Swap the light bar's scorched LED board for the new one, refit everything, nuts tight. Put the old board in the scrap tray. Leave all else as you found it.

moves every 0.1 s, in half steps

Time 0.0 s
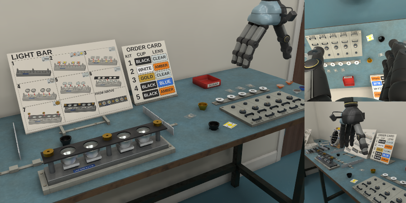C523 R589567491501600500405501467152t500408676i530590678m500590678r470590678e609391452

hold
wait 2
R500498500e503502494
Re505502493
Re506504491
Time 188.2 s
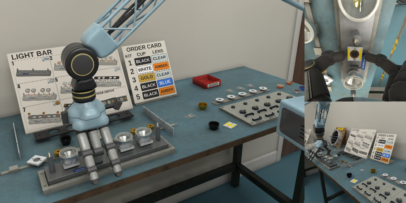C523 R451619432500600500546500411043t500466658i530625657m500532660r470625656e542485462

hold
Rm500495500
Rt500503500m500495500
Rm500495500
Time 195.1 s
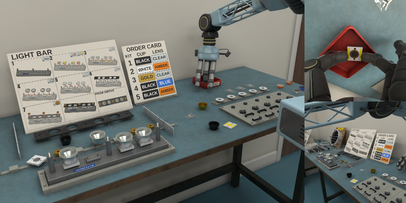C523 R561625595496599485471485406028t500472658i530600673m500523660r470600673e619519511

hold
hold
hold
Rm500496499
R500500500t500501500m500499500
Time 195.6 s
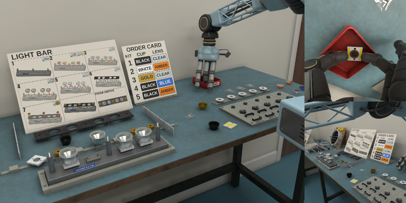C523 R561625595496599486471485406028t500472658i530600673m500523660r470600673e619519511

Rt500499500m500501500
hold
Rt500498500m500501500
Rt500496500i500510494m500505500r500510494
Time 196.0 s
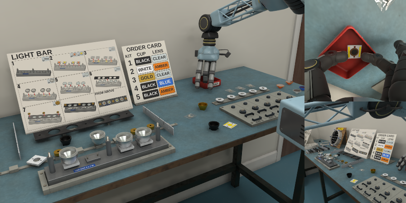C523 R561625595496599486471485406029t500471658i530600673m500524660r470600673e619519511

Rt500498500i500514492r500517490
Ri500515491r500518489
Ri500511493r500512492
Ri500508494
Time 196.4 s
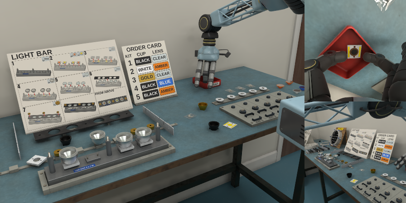C523 R561625595496599486471485406036t500469658i530616664m500528660r470618663e619519511

R500494500
R500468500
R500438500i500502498r500502499
R500408498i500503498r500503497
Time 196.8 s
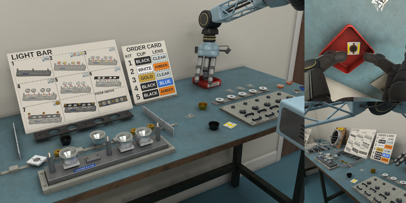C523 R561618595496599486471485406036t500469658i530620660m500528660r470620661e620515510

R502396490500498500500i500503497r500503497
R502406462500492500500i500503498r500503497
R503426430502486498500e549406472
R503456407502482498500i500504496
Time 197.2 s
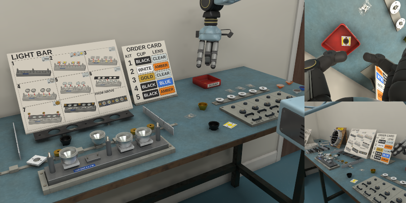C523 R561599587497599487476487404036t500469658i530622659m500528660r470624657e626497505

R503482397502480500500i500503497
R502498391502478500500
R505500385502478500500i500503497
R505498383502478500500
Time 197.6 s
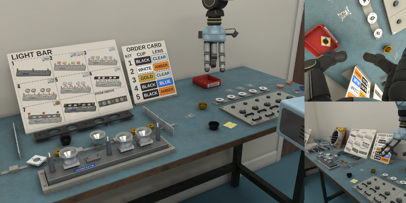C523 R562597564499600490491490401036t500469658i530622659m500528660r470624657e636479497

R505498383500476500500i500504496e532442465
R503500383500476500500e528448464
R505502383502478500500e522448463
R503500383502478500500
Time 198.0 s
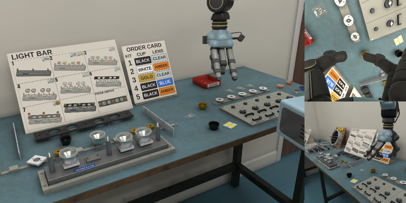C523 R563597539501600493507493401036t500469658i530622659m500528660r470624657e641466488

R505498385502476500500
R505500385502476500500
R505500383502478500500
R505500383502478500500
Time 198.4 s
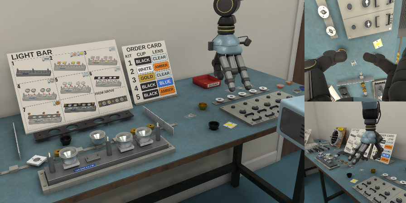C523 R563597515502600496524496403036t500469658i530622659m500528660r470624657e642454478

R505502385500478502500
R505522395500480502500e495480479
R504550412500482500500
R501572443500488500500
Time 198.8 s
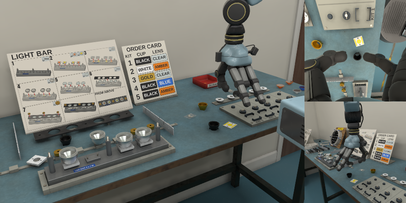C523 R564602493501600498539498408036t500469658i530622659m500529660r470624657e639448473

R500578476
R501568494
R500554498
R500530498
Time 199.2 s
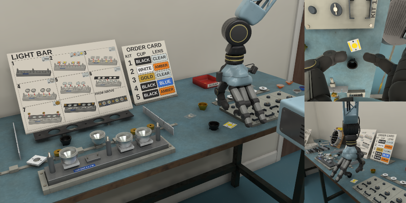C523 R564617489501600498540498409036t500469658i530622659m500529660r470624657e632455480

R500510500
hold
hold
R500500500
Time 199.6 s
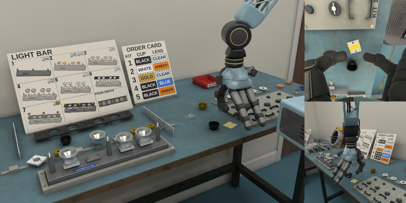C523 R564618489501600498541498409036t500469658i530622659m500529660r470624657e631456481

hold
R500506500500494500500
R500520500500480500500
R500530500500470500500
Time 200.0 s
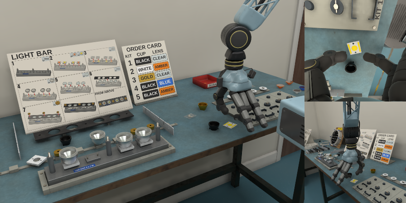C523 R564621489502600498549497413036t500469658i530622659m500529660r470624657e631458482

R500534500500468500500e502534527
R500532500500474500500
R500528500500484500500
R500524500
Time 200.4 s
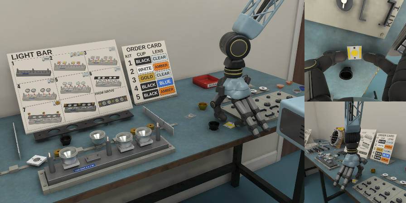C523 R564628489502600498563497422036t500469658i530622659m500529660r470624657e631464487

R500518500500498500500
R500510500
hold
R502504500500500500500
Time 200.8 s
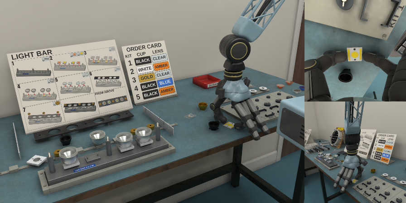C523 R564629489502600498563498423035t500470657i530622659m500528660r470624657e629465488

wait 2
Rt500502501i500503497m500498500
Rt500504501m500495500
hold
Ri500503497m500496501
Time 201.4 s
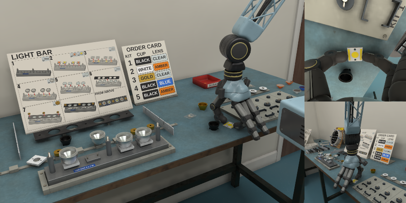C523 R564629490501600498563498423030t500472657i530621660m500525660r470624657e629465488

Rt500503501m500496501
Rt500499501m500499500
Rt500500499i500501499m500496498r500496504
Rt500501499i500497502r500493506
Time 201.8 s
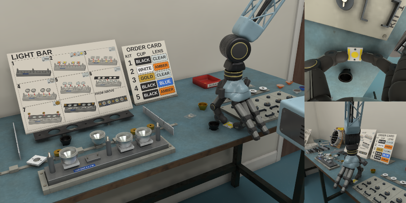C523 R564629489501600498563498423028t500472657i530620661m500523660r470623658e629465488

R500502498t500503499i500495504m500495498r500493506
R500494500t500503500i500495504r500492506
R500488500i500498502r500492506
R502482500i500499501r500492506
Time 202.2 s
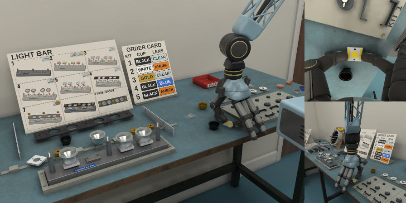C523 R564627489502600498563498423028t500472658i530612667m500523660r470613666e630465488

R502482500t500504499r500492505
R500482500i500499501r500493505
R498486500
R500492500m500495498r500495503
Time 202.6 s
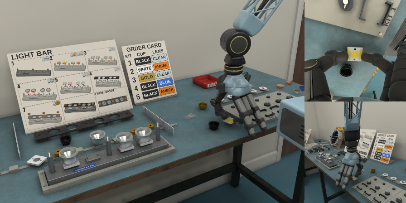C523 R564624489502600498563497423028t500472658i530611668m500523660r470606671e631462486

Rr500499500
hold
Rr500499500
R500490500r500497502
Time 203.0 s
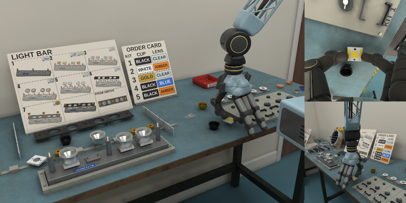C523 R564624489502600498563497423028t500472658i530611668m500523660r470604672e632462486

R500468500
R500442500r500497501
R498414498
R489402494
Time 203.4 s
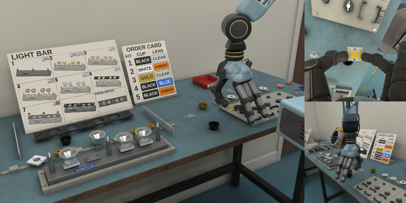C523 R564609489502600498563498422028t500472658i530611668m500523660r470600674e636454479

R465406480500502500500e513454456
R437428465
R412462453498504500500
R399488447498506500500
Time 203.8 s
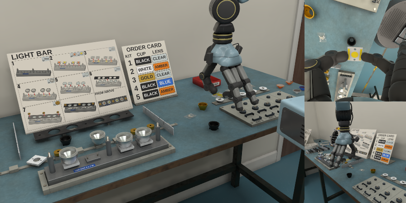C523 R549597482502600498561498421028t500472658i530611668m500523660r470600673e633447472

R396500444498506500500
R396500442500504500500
R396500444500504502500
R398500445500506502500
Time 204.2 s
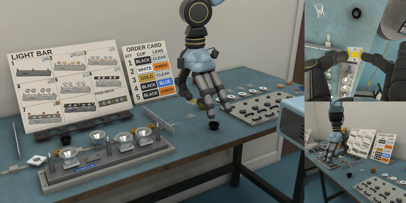C523 R527597470502600498558498418028t500472658i530611668m500523660r470600673e613449474

R400500445500506500500e416522503
R398498445500504500500
R396500444500504502500
R398500445500506502500
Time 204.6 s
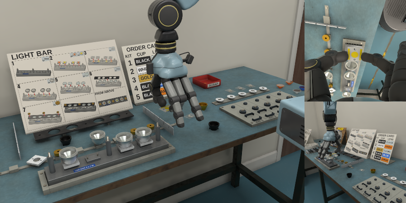C523 R504597459502600498554497416028t500472658i530611668m500523660r470600673e594454474

R398500445500506502500
R398498445500504502500
R398500445500504502500
R398500445500504500500
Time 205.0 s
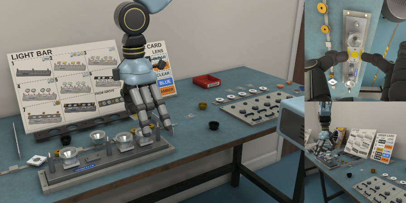C523 R482597448502600498551497414028t500472658i530611668m500523660r470600673e575461470

R398500445500506500500e416538478
R398500445500506502500e419538475
R400504445502506502500e420540469
R409518451502504502500
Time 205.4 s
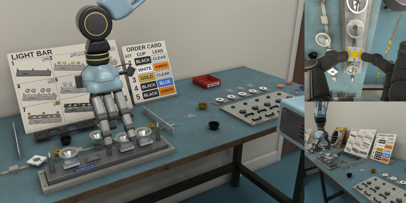C523 R460598436502600498547497412028t500472658i530611668m500523660r470600673e557469465

R431544462
R457562477500502502500
R481566491
R496556499
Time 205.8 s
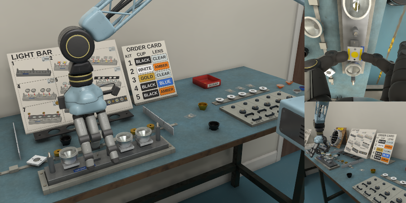C523 R451610432502600498546497411028t500472658i530611668m500523660r470600673e545480462

R502540500
R502524500
hold
hold
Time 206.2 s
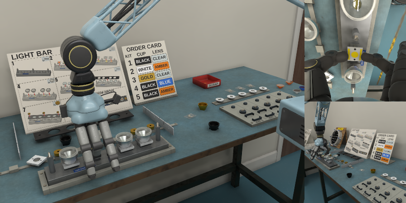C523 R452615432501600498546497411028t500472658i530611668m500523660r470600673e543483462

hold
hold
R500506500
R502510500
R502514500t500504498m500495499
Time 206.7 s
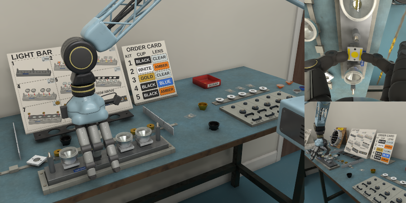C523 R452616432501600498546498411028t500472658i530611668m500523660r470600673e543483462

R500514500
R500512500
R500510500
R502508500
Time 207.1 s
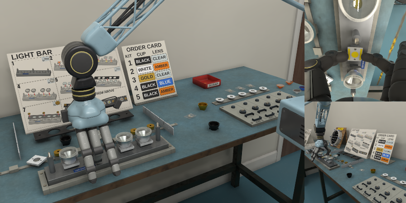C523 R452619432501600498546497411028t500473658i530611668m500524661r470600673e542485462

R500506500
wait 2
Rt500502499m500496499
Rt500501500m500499500
Rt500499500m500501500
hold
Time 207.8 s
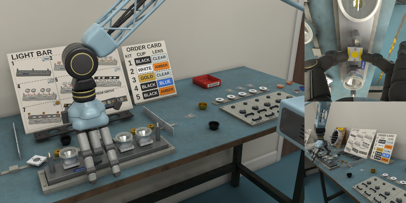C523 R452619432501600498546497411028t500472658i530611668m500524661r470600673e542485462

Rt500498500m500502500
Rt500498500m500502500
Rt500496500m500504500
Rt500495500i500507495m500506500r500512493
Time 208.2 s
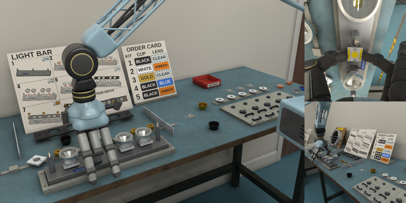C523 R452620432501600498546497411032t500470658i530611668m500526661r470600673e542485462

Rt500497500i500508494r500518489
Ri500508494m500503499r500519488
Ri500507494r500512491
Ri500505495r500507494
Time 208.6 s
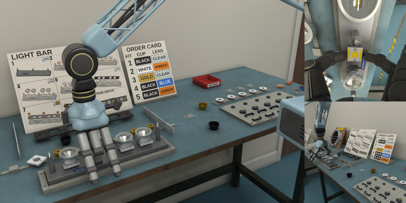C523 R452620432501600498546498411040t500467657i530619662m500531660r470621661e542485462

R502496500i500505496r500503497
R502476500i500505496r500503497
R500452500i500503497r500503497
R500430500i500504496
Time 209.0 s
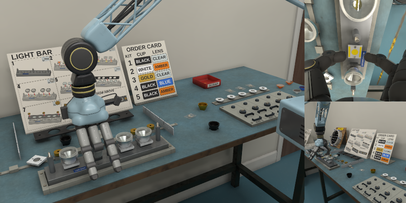C523 R452614432501600498546498411040t500467658i530622659m500531660r470618663e543482462

R500422500r500507494e525464498
R498422500e523466498
R493432503500504498500e515472492
R479456503500512500500e500488490
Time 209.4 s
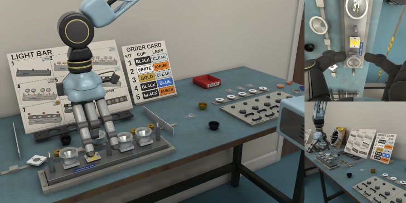C523 R451598432501600498545498411040t500467658i530625657m500531660r470624658e548474461

R471482503500516500500
R477496504500512500500
hold
hold
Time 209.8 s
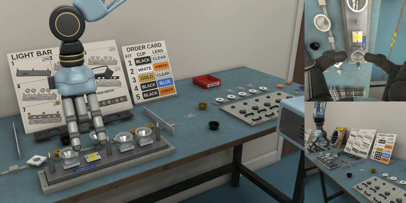C523 R447596433501600498538498408040t500467658i530625657m500531660r470625657e546475459

hold
Rt500500501
Rt500493508m500507507
Rt500477517m500525517
R500500500t500456519m500546518
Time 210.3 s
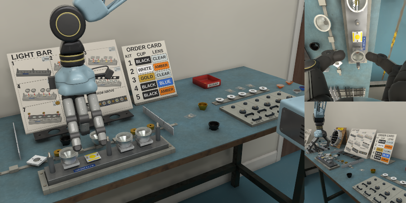C523 R447596433501600498538498408056t500460665i530625657m500540668r470625657e546475459

Rt500450511m500550510
Rt500461503
Rt500478497m500516498
hold
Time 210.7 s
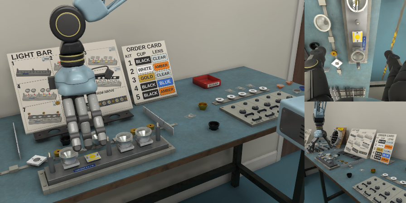C523 R447596433501600498538498408152t500410677i530625657m500589678r470625657e546475459

hold
R485500504500508500500t500500499m500498500
R466500507500518498500t500504500m500494500
R450500508500526498500t500507500m500491500
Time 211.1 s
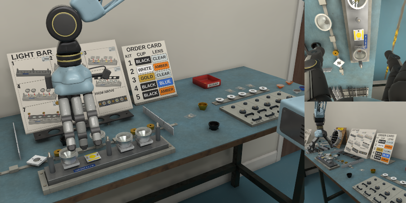C523 R443596434501600498532498405152t500410676i530625657m500587678r470625657e544477458

R440500508500532500500t500510500m500490500
R433500511500536502500t500511500m500490500
R429500511500538502500t500510500m500490500
R429500513500538500500t500508500m500489500
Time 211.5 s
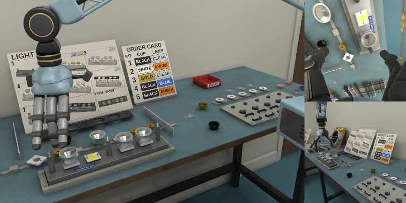C523 R429596436501600497506497400129t500422676i530625657m500574678r470625657e535484453

R431500513500538500500t500506500m500489500
R435502514502536500500t500506500m500488500
R440502510502532500500t500507499m500489500
R448506508502526502500t500508499m500488500
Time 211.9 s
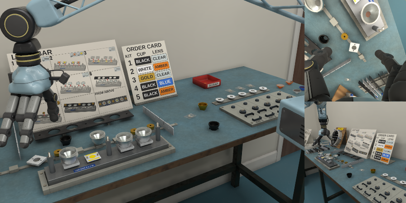C523 R415596439501600497480497402108t500429676i530625657m500560678r470625657e525494445

R458516507502522502500t500508499m500489500
R471534505502516502500t500509500m500488500
R479548503502510502500t500509500m500488500
R489554502t500510500m500488500
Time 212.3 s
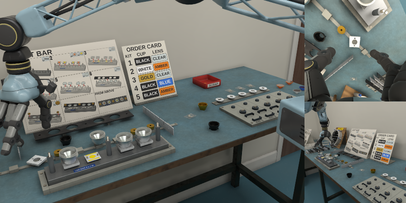C523 R408603440500600498467498406085t500438676i530625657m500547678r470625657e519502441

R498552502500502500500t500510500m500490500
R502546500t500509500m500495500e495528507
R502542500t500509500m500497500
R502534500t500510500m500498500
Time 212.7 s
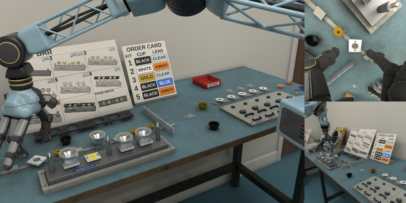C523 R408613440500600498466498406066t500449676i530625657m500538678r470625657e518509442

R500526498t500511500
Rt500501500i500499501m500496500
R500504500t500503499i500495505m500492498r500497503
Rt500502500i500501500m500501500r500499500
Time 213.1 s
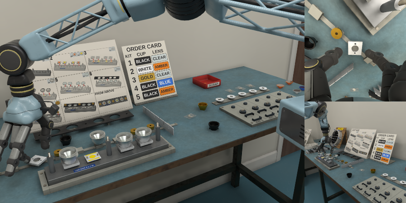C523 R408617440500600498466498406055t500455676i530624658m500534678r470624657e517511442

Rt500505500i500501499m500503500r500500499
R500502500r500502498
R500516500t500501500i500501499m500498500r500501499
R500528500t500503500i500499501m500493499r500497503
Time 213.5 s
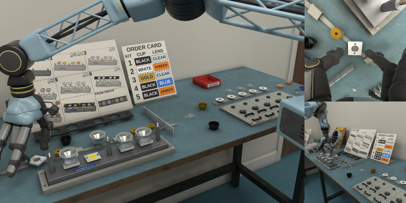C523 R407618440500600498467498406053t500459676i530622659m500536678r470625657e517512442

R500528500t500500501i500503497m500500501r500500501
R500518498t500502500m500503500r500501499
R502510498
Ri500504496r500501499
